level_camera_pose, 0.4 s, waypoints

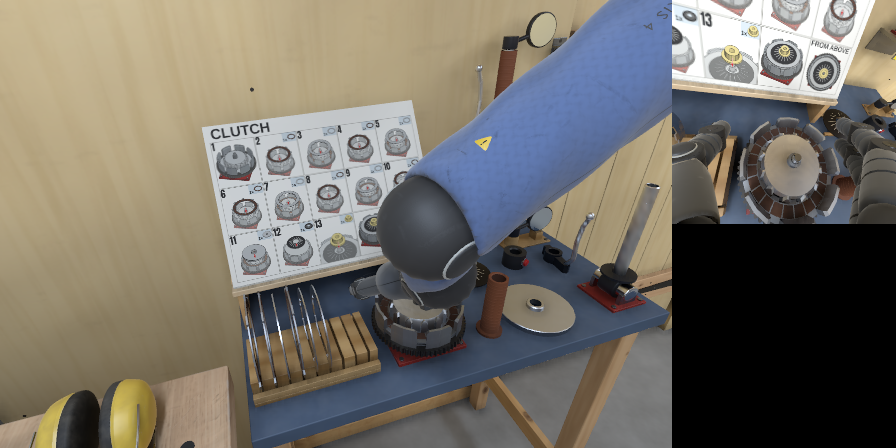R 89 409 522, -1 62 78, 97 -19 17, 140, tips 0 -83 177, 15 78 178, -15 81 178. Base. Camera 535, -3 50 87, 100 6 0
R522602381499562578597481517140t500500500i500500500m500500500 B500500500

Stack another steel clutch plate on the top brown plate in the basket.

R515597376492580559599515492152t500491500i500512500m500509500
